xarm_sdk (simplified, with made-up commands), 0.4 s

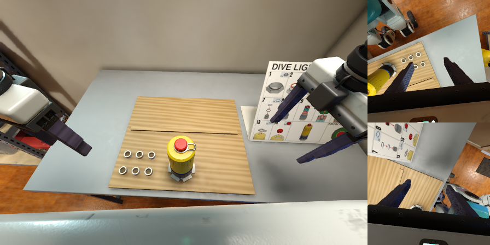R 301 -265 1025, 0 0 -100, -99 -16 0, 100. L 300 264 1024, 1 0 -100, 31 95 0, 85. Base. Head -2 55. Camera 142 -3 1323, 57 -2 -82, -4 -100 0
right.set_servo_cartesian([300.7, -264.7, 1024.9, -179.9, 0.1, -80.8])
right.set_gripper_position(667)
left.set_servo_cartesian([300.1, 264.4, 1024.3, 179.9, 0.3, 161.7])
left.set_gripper_position(562)
base.move(0.0, 0.0, 0.0)
head.move(-2.0, 54.9)

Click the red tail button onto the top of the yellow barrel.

finish()
